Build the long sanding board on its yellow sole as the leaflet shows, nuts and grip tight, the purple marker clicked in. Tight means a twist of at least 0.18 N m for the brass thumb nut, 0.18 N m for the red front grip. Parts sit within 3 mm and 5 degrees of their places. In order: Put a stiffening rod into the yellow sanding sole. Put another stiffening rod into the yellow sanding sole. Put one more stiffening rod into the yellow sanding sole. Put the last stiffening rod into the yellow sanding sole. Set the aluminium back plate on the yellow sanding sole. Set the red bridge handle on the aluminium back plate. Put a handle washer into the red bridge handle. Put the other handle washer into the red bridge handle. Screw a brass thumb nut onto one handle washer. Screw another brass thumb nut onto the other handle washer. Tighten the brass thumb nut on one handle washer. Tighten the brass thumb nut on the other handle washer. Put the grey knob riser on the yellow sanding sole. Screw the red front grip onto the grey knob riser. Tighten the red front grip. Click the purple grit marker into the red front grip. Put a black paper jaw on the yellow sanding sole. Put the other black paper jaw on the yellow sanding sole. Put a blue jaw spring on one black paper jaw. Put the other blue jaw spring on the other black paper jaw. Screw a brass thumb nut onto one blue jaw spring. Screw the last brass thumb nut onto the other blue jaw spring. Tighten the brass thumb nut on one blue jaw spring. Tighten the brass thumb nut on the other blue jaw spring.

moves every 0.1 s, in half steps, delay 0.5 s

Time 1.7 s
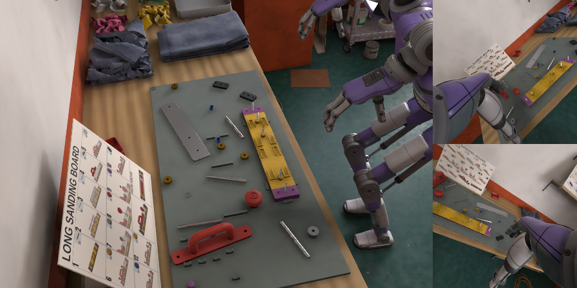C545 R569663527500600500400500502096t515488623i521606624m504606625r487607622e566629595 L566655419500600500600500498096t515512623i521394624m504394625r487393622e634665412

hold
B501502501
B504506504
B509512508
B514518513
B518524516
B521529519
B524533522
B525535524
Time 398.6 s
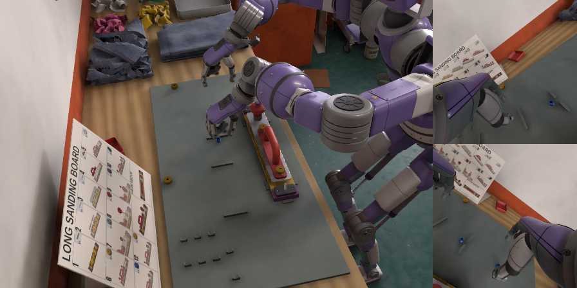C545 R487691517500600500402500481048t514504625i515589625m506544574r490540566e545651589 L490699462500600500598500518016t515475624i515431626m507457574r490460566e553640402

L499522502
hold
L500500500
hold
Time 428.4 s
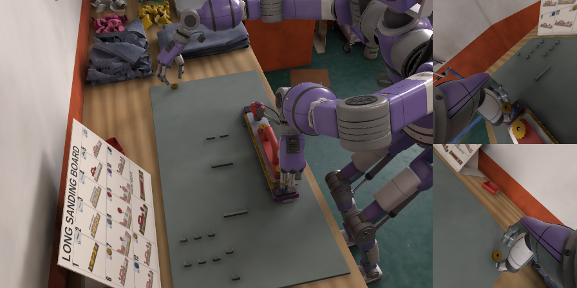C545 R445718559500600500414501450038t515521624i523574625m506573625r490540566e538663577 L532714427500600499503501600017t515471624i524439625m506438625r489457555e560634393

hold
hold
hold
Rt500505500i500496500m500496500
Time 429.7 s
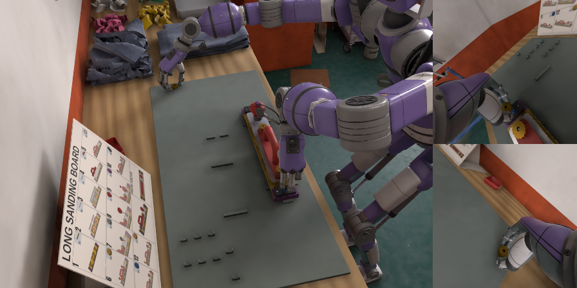C545 R445726559500600500414500450027t515526624i523567625m506568625r490540566e537665575 L532714427500600499503501600017t515471624i524439625m506438625r489457555e560634393

Rt501510497i499497498m500497498r500500498
Rt501518495i499495498m500496497r500500497
Rt501518495i499493498m500493497
Rt501515495i499492498r500500497
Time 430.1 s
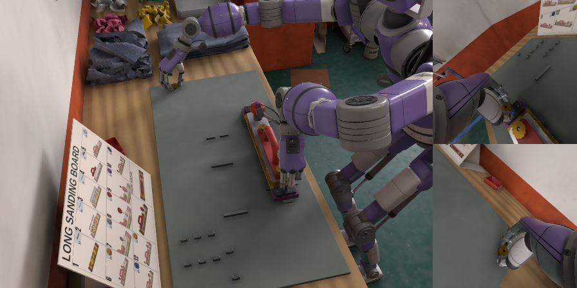C545 R445726559500600500414500450021t515528625i524563626m506564625r490540566e537665575 L532714427500600499503501600017t515471624i524439625m506438625r489457555e560634393

Rt501514496m500492497r500500497
hold
Rt502514496r500500497
hold
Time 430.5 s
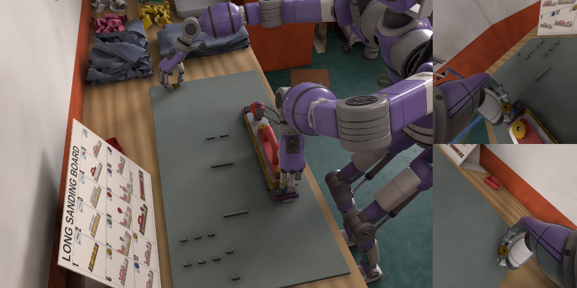C545 R445726559500600500414501450018t515530624i524563625m506564625r490540564e537665575 L532714427500600499503501600017t515471624i524439625m506438625r489457555e560634393

R500496500
R500486500r500501497
R499474502
R499462502
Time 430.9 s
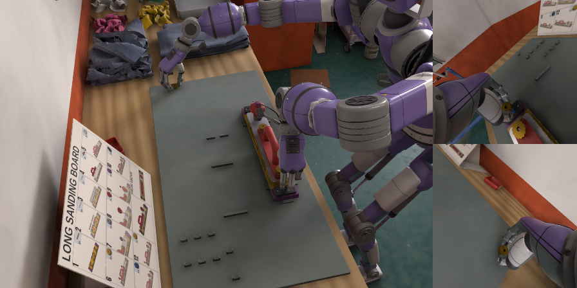C545 R445726559500600500414500450018t515530624i524563625m506563625r490540561e537665575 L532714427500600499503501600017t515471624i524439625m506438625r489457555e560634393

R500464500r500501499
R501480498
R500496500
hold
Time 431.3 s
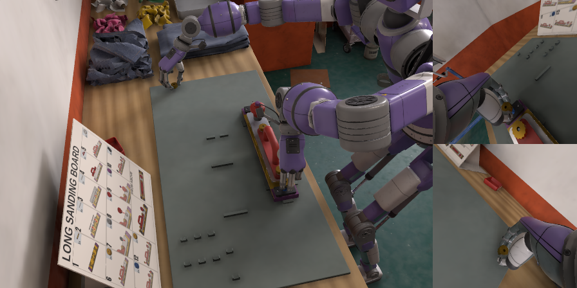C545 R445724559500600500414500450018t515530624i524563625m506563625r490541558e537665575 L532714427500600499503501600017t515471624i524439625m506438625r489457555e560634393

hold
R518498489500498500500
R540496474500496500500
R566492462500492500500 Li499508498
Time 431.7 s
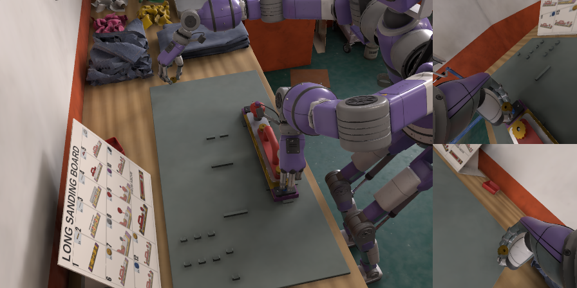C545 R445718559500600500414500450018t515530624i524563625m506563625r490542556e538662577 L532714427500600499503501600017t515471624i524439625m506438625r489457555e560634393

R584488450498488499500e553482566
R594484444498482499500
R595480442498480499500
R597476441498476499500
R597476441498474499500
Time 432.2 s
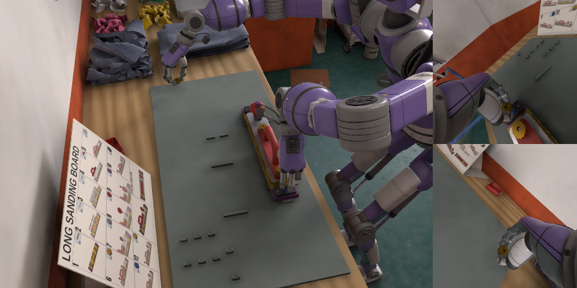C545 R451718556500600501415500448018t515530624i524563625m506563625r490542556e541662582 L532714427500600499503501600017t515471624i524439625m506438625r489457555e560634393

R595474442499472497500
R592474443499470497500
R589474444499470497500
R589476444499468497500
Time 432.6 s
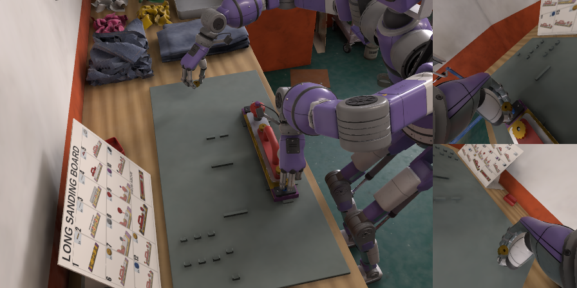C545 R470714544499600500422500438018t515530624i524563625m506563625r490542556e552659594 L532714427500600499503501600017t516471624i524439625m506438625r489457555e560634393

R589476444501468498500
R588480446500468500500
R577486452498472499500
R560496466499478497500
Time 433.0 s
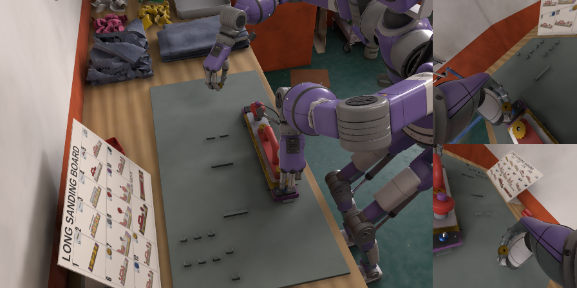C545 R490709533499600500436500423018t515530624i524563625m506563625r490542556e559656601 L532714427500600499503501600017t516471624i524439625m506438625r489457555e560634393

R537510477499484497500e498498499
R516520490
R503514497
R500506500
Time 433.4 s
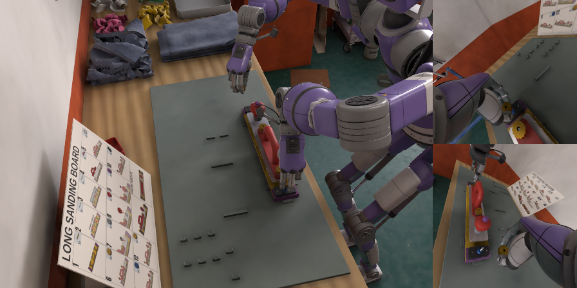C545 R509704521499600500455500411018t515530624i524563625m506563625r490542556e563655603 L532714427500600499503501600017t516471624i524439625m507438625r489457555e560634393

hold
hold
hold
R498508499
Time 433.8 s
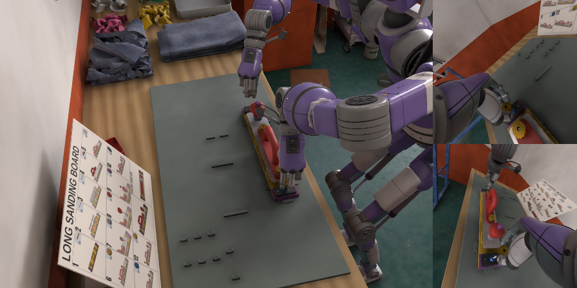C545 R516706517500600500463500407018t515530624i524563625m506563625r490542556e563655603 L532714427500600499503501600017t516471624i524439625m507438625r489457555e560634393

R498516499502500501500
R497522501
R499526502
R500526500
R500522500
R500518500
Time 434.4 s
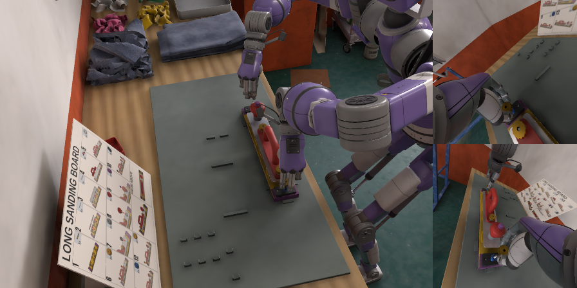C545 R516708517500600500463500407018t515530624i524563625m506563625r490542556e563655603 L532714427500600499503501600017t516471624i524439625m507438625r489457555e560634393

R500514500
hold
hold
hold
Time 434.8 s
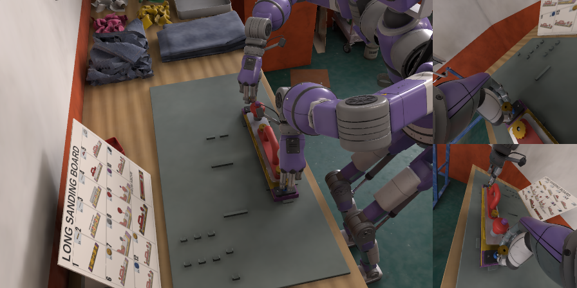C545 R516713517500600501463501407018t515530624i524563625m506563625r490542556e562657602 L532714427500600499503501600017t516471624i524439625m507438625r489457555e560634393

R500502500500508500500t502518494i498490497m499492497r500501499 L500500500500508500500t502482494i498510497m499510496
R500502500500520500500m499491497 L500500500500520500500t502481494
R500502500500544500500t502519494 L499500502500544500500i498510496
R500502500500568500500 L499500502500568500500e526482472
R500502500500586500500 L499500502503586499500e543498454
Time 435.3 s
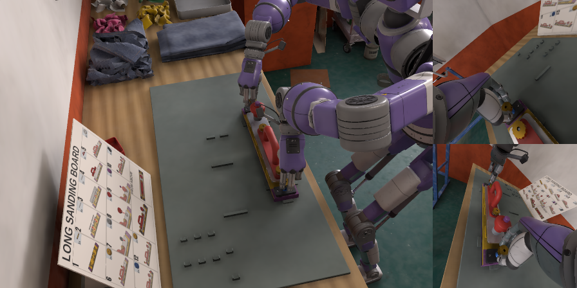C545 R516715517500600500463500407018t516530624i524563625m506563625r490542556e562657602 L532714427500600499503501600017t516471624i524439625m507438625r489457555e560634393

R498502499500596500500 L499500502501596498500e563514434
R498502499502602501500 L499502502502600501500e584532422
R498502499502606501500 L502500501502604501500e604536418
R498502499502608501500 L502500501502606501500e621540423
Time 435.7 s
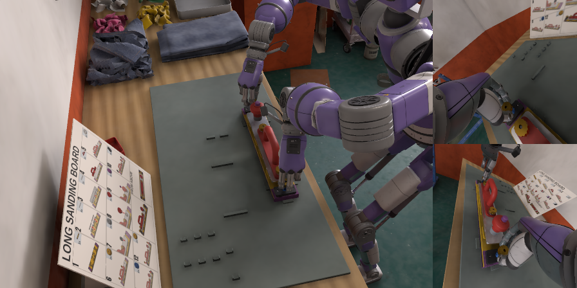C545 R516715517500600500449500414017t515530624i523562625m505563625r490543555e563658603 L532714427500600499519501598016t516471624i524439625m506439625r489457555e562633391

R498502499500608500500 L501502503502606501500e618540439
R498502499502596501500 L502500501501596503500
R499502497503578499500e437496427 L502500501502580501500
R499502497503564499500e435436444 L502500501500564500500
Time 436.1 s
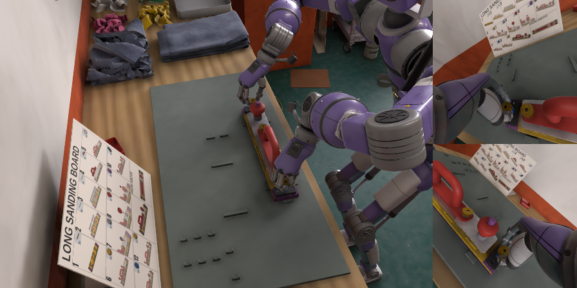C545 R516715517501600500407501464017t515531624i523562625m505562625r490543555e559663599 L532715427500600500576500565016t516470624i524439625m506439625r489457555e574635379

R498502499503556499500e443416452 L502500501501556498500
R499502502501558498500e453424448 L502502501503558499500
R499502502501560498500e462440452 L502502501503560499500e503490499
R499502502501564498500e471456454 L500502500500562500500t501481494m500510495
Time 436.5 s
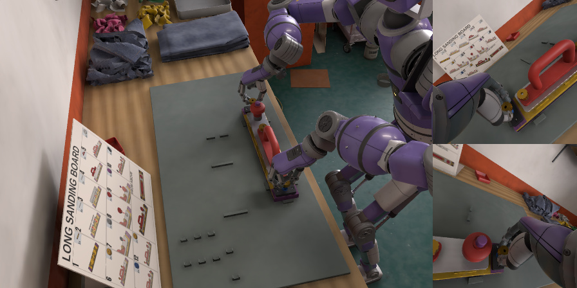C545 R516715517500600499407500537017t515530624i523562625m505562625r490543555e546673583 L532715427500600500600500497016t516470624i524439625m505439625r489457555e597642367

R498502499501556498500t505519494e479470460 L500500500500554500500e493504501
R498502499501532498500 L500500500500532500500
R500502500501512498500
hold
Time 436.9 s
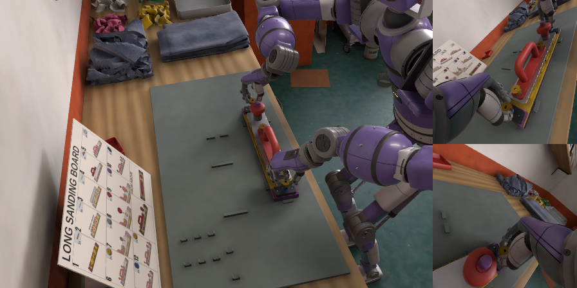C545 R515715517500600500432500573017t514530624i523562625m505563625r490543555e534659572 L532715427500600500589500454016t516470624i524439625m505439625r489457555e602640365

hold
Rt503513496i499494498m500495498e499494497 Lt500487496i498506498m500506497
R498502499501496498500t500503500i500499500m500499500 L500500500500498500500t500497499i500502499m500501499e503508497
R498502499501490498500t500499500i500501500m500501500e498482499 L500500500500492500500t500501500i500499500m500499500e506512496
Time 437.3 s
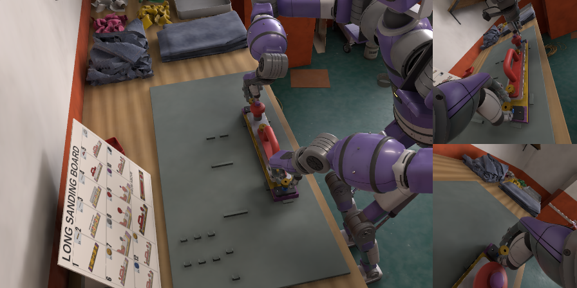C545 R515715517500600500463500593017t514530624i523562625m505563625r490543555e530653565 L532715427499600501567501426016t516470624i524439625m505439625r489457555e602640365

R500502500498482499500t500499500i500502500m500502500e501472503 L500500500500482500500t500501500i500499500m500499500e511514496
R500502500498462499500t500499500i500502500m500502500e504456511 L502502501500462500500t500502500i500498500m500498500e517520497
R500502500500442500500t500498500i500502500m500502500 L502502501500442500500t500502500i500497500m500498500e517532497
R502500501500430500500t500495500i500505500m500506500r500499503 L500500500500430500500t500506500i500493500m500493500r500501503
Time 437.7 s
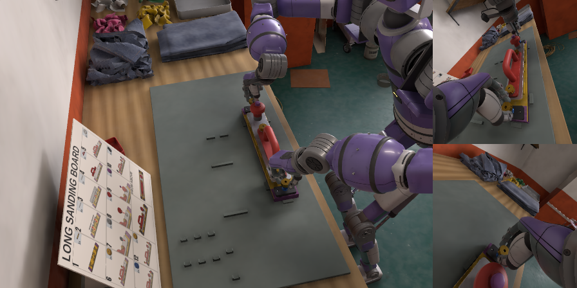C545 R515715517500600500464500593017t515530624i523562625m505562625r490543555e530652565 L532715427500600500566501425017t516471624i524439625m505439625r489457555e601640365

R502498501501420498500t500494500i500505500m501505500r500498506e527478552 L498500499500420500500t500504500m500492500r501502506
R502498501500412500500t500496500i500504500m501504500r500498508 L497498501500412500500m501493500r501502508
R502500501498404499500i500502500r500498506 L497498501499402502500m501498500r501502506
R502500501498400499500i500501500r500499505 L497498501499398502500r500501505
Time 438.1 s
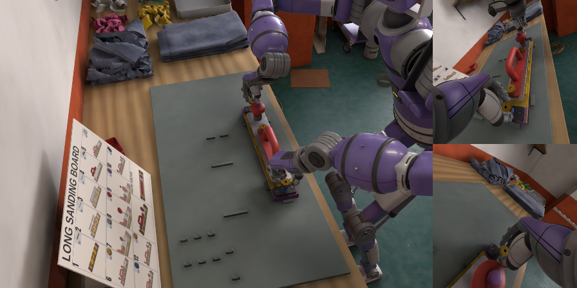C545 R515715517500600500450500587022t515528624i523564625m505565625r490543555e530647566 L532715427500600500576500436021t515473624i524437625m505436625r489457555e603643365

R499500502500396500500 L497500501500394500500m500502500
R499500502498396499500 L499502502500396500500e394518555
R499500502498402499500e579512569 L500502500498402499500
R501500503498408499500 L500502500497408497500e414506559
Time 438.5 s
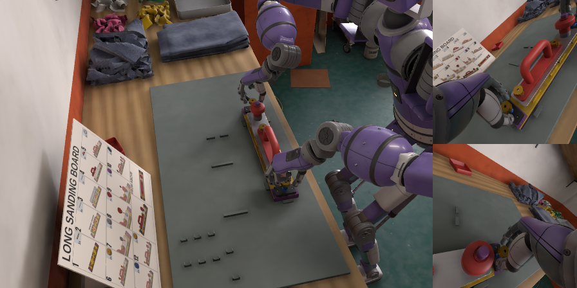C545 R516715517500600501411500546032t515523624i523569625m506570625r490541561e535642576 L532715427501600500599500487033t515477624i524430625m506428625r490459561e601648365

R501500503498414499500 L502502501499414497500e425484558
R497498501496424500500 L500500500499424497500e438468553
R496498500496434500500 L500500500499432497500e451458546
R497498501498440499500e492498498 L500500500499438497500e459458541
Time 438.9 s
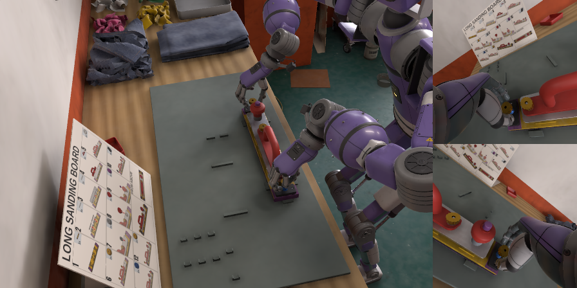C545 R516715517501600501404501474033t515522624i523570625m506570625r490540566e550642594 L532715427499600501582500557033t515477624i524430625m506429625r490460566e583652373

R498498499498460499500 L500498500499458497500
hold
hold
R500500500
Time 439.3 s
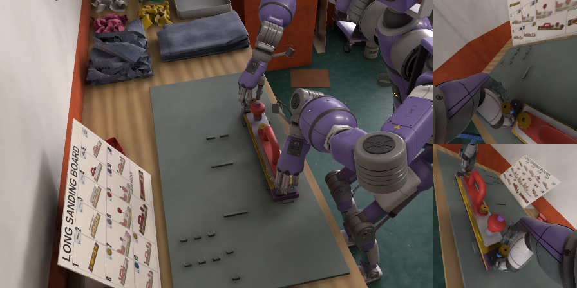C545 R516715517500600501438501422033t515522624i523570625m506570625r490540566e559642601 L532715427499600501533500595033t515477624i524430625m506429625r490460566e567650384

Rt500502500i500499500m500498500 Lt500499500i499501500m500502500
Rt500505500i500496500m500495500 Lt500496500i499504500m500505500e499490502
R499500502e503508503 L501500498e498490504
Rt500505500i500496500m500495500e505512504 Lt500496500i500504500m500505500e498482504
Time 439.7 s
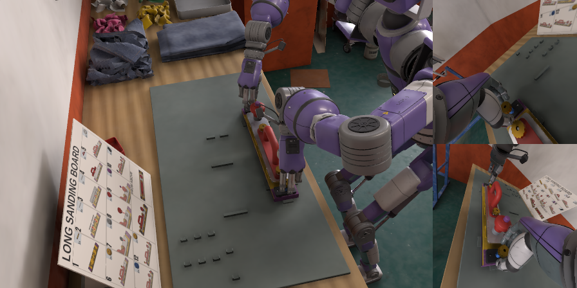C545 R516715517500600500463500407033t515522624i523570625m506570625r490540566e558641600 L532715427500600500503500600033t515477624i524430625m506429625r490460566e562645389

Rt500504500i500496500m500495500 L501500498500502500500t500496500i500504500m500505500
R500500500499502502500t500504500i500496500m500495500 L500498500m500505500
R500502500500504500500t500504500i500501500m501500500 L500502500500502500500t500501500i500504500m500505500
R502502501500510500500t501506498i500498499m500497498 L500500500500508500500i500504500m500499500
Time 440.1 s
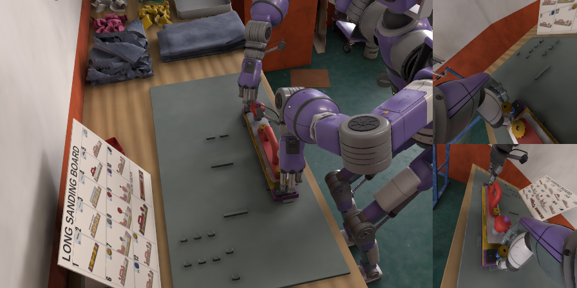C545 R516715517500600500463500407028t515525624i523568625m506567625r490540566e558641600 L532715427500600500503500600028t515475624i523432625m506432625r490460566e562644389

R502502501500516500500t502514496i499494498m500493497r500500497 L500500500500518500500t500499500i500499500m500501500e504490495
R503502499500536500500t503520493i499489497m499489496 L500502500500538500500t500491498i500502499m500504498
R503500499501558498500r500500497 L502500501500558500500t501484496i499505498m500508497r500500497
R501500498501574498500t503519494m499489496r500500497 L500498500500572500500t501484496i499507498m500509497
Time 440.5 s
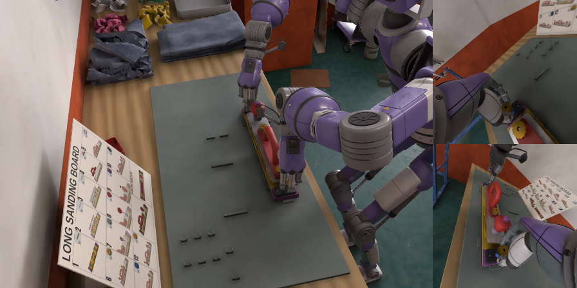C545 R516715517500600500462500408021t515528625i524565625m506564626r490540566e559643601 L532715427500600500504500600021t515473624i523436625m506437626r490460566e562642389

R501500498500584500500e485524489 L500500500500582500500t501483495i499508498m500509496r500500497
R501500498501590503500t504519494r500500497 L500500500500590500500t501481494i499509497m499511495r500500497
R501500498499600502500 L500500500502598501500
R499500497499606502500i498490497m500491496r500501497e421510433 L502500501502604501500r500500497e606514432
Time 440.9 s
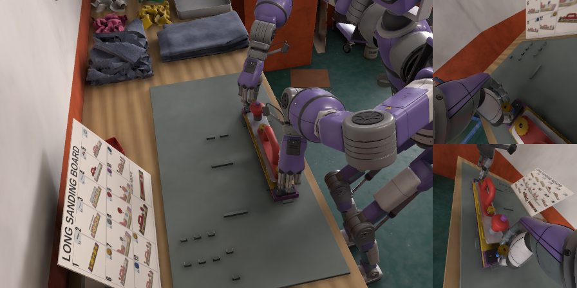C545 R516715517500600500445500416018t514531624i524564625m506563625r490540563e560644601 L532715427500600500524500597019t516472624i524437625m506438625r490460566e563640388

R497500497500606500500 L502498501500604500500t500481494m500510496r500499497e616528434
R497500497502606501500 L502500501500606500500
R497500497502600501500t505520493r500501498 L502500501502600501500e586502467
R499500497503594499500e441510414 L502500501503592499500r500499498
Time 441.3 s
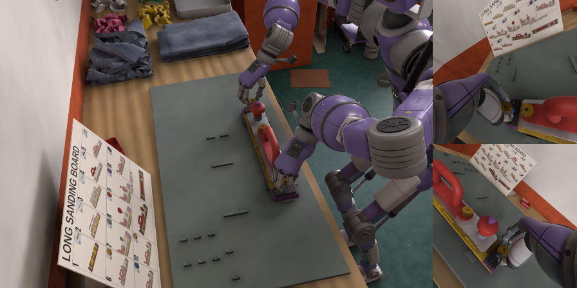C545 R516715517501600500407501464017t514531624i524564625m505562625r490540560e557648599 L532715427501600500576500565017t516471624i524438625m506439625r490460561e573638380

R497500497503582499500e453484426 L502500501503580499500
R497500497502572501500m500492497r500501499e463466432 L502500501503572499500
R496500498502564501500e473462444 L501500498503564499500m500511495r500499499e498482504
R496500498500560500500e480462451 L500500500501558498500e497502503
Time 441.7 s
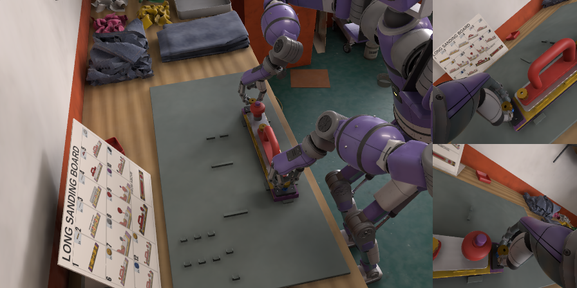C545 R516715517500600499407500538017t513530624i524563625m505562624r490541558e541650585 L532715427500600499600500495017t516470624i524438625m506438625r490459558e594642367

R496500498500542500500 L500500500500540500500
hold
R496500498501504498500
L500500500501500498500
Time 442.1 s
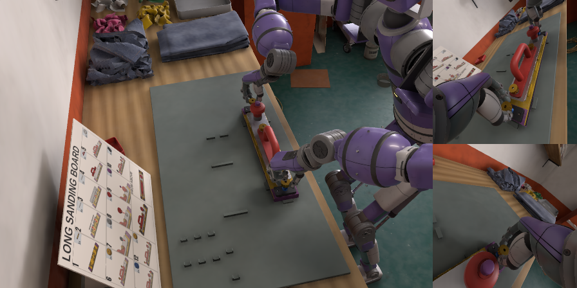C545 R516715517500600500442500582017t513531624i524563625m505562625r490542556e532649569 L532715427500600499582500442017t515470624i524438625m506438625r490458557e602638366

Rt507520493
hold
Rt506517495i498492498m500493498 Lt500484495i498507498m500509496
Rt502507498i499496499m500497499e499488497 Lt500493498i499503499m500504498
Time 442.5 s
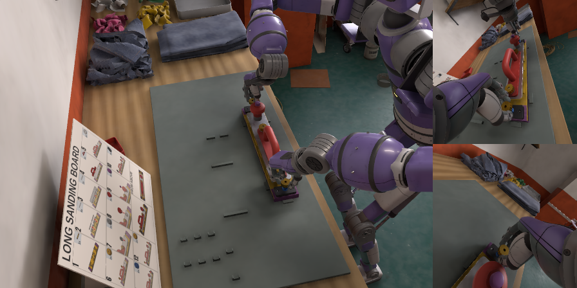C545 R516715517500600500463500593017t513531624i524563625m505562625r490543555e529644563 L532715427499600500566500425017t515470624i524438625m506438625r490457556e601638366

R496500500499498502500t499500500i501500500m500501500 L502500501500498500500t500501500i500499500m500499500e506510496
R496500498499494502500t499499500i500501500e500482496 L502500501500492500500t500501500
R498500499500486500500t500499500i500502500m500502500e501478498 L500500500500486500500t500502500i500498500m500499500
R498500499500466500500t500499500i500503500m500502500 L500502500500468500500t500502500i500498500m500498500
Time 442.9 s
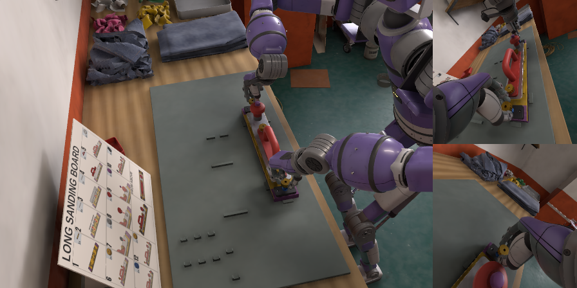C545 R516715517500600500463500593017t514531624i524563625m505562625r490543555e529644563 L532715427500600500566500425017t515470624i524438625m506438625r490457556e601638366

R500500500500446500500t501496500i500505500m500505500r500500501 L502502501498448499500t500504500i500495500m500495500
R502500501500434500500t502494500m501507500r500498505 L502500501500434500500t500505500i500494500m500492499r500502505
R502500501501424498500t502495500r500499505 L500498500500424500500t500504500r500503506
R500498500500414500500t501498500i500502500m501503500r500499505 L498498499500414500500m500497500r500502508e478534505
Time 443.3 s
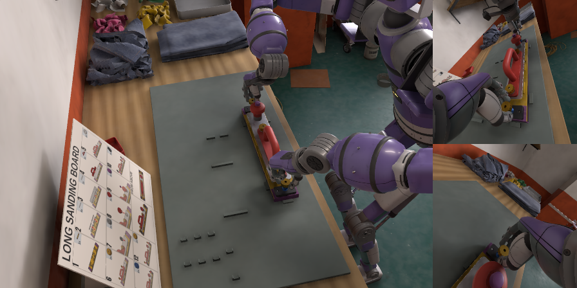C545 R516715517499600500461500592021t513529624i524565625m505564625r490543555e529642562 L532715427500600500569500427020t515472624i524436625m506436626r490457556e602640365

R500500500500410500500i500501500r500499506 L496498500499406502500
R502500501498402499500 L497500501499398502500m500501500r500500504
R502498501498396499500r500499504e586526610 L497498503499394502500m500501500e398508539
R501500503498392499500e597538606 L499500502500392500500
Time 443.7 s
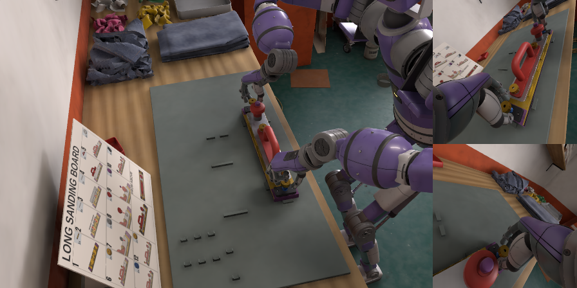C545 R516716517500600500428500569030t514524624i524569625m506569625r490542558e531639567 L533715427501600500591499459030t515476624i524431625m506430625r490459558e603641365

R498500504499398502500 L497500501498396499500
R498500504498408499500 L500502500498406499500e414514558
R499500502498412499500 L500500500498412499500e429506555
R499500502498420499500 L500502500499422497500e442488550
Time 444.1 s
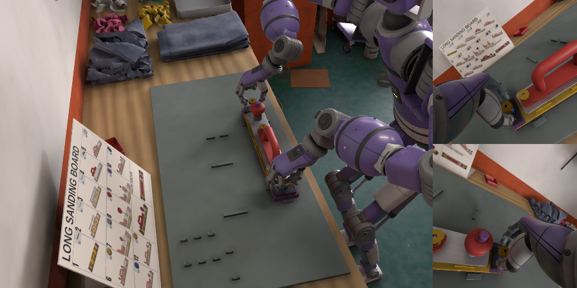C545 R516715517501600500400501508033t515523624i524571625m506571625r490540565e540638582 L532715427500600500596500527033t515477624i524429625m506429625r490460565e594647367

R497498501498430499500 L502502501499430497500e451470546
R496498500498436499500e500494496 L500500500499434497500e459462541
R498498499497452501500 L500498500499452497500e472470531
Re498508499 L500498500498478499500
